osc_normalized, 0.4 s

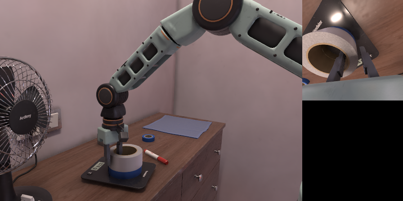R 676 40 57, 0 0 -100, 26 97 0, 33. Camera 226 562 406, 50 -84 -20, -86 -52 2

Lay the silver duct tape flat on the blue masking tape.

[0.000, 0.002, 0.003, 0.000, 0.000, 0.000, -1.00]
